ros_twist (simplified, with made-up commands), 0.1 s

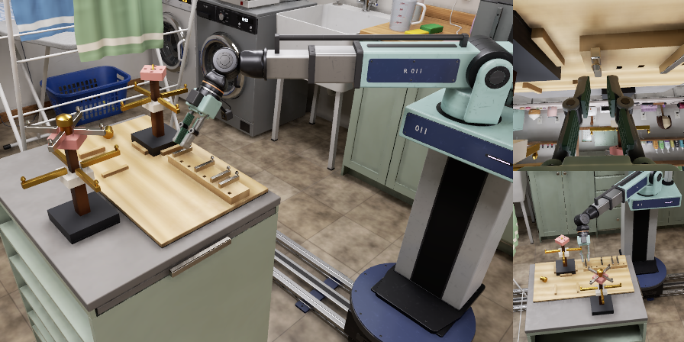R 631 -474 72, 65 0 -76, 1 100 1, 20. Base. Camera 1222 390 635, -60 -60 -53, -72 69 4

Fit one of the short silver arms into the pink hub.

twist: {linear: {x: 0.006, y: -0.003, z: -0.043}, angular: {x: 0.00, y: 0.00, z: 0.00}}
gripper: {position: 0.020}
cmd_vel: {linear: {x: 0.000, y: 0.000}, angular: {z: 0.00}}
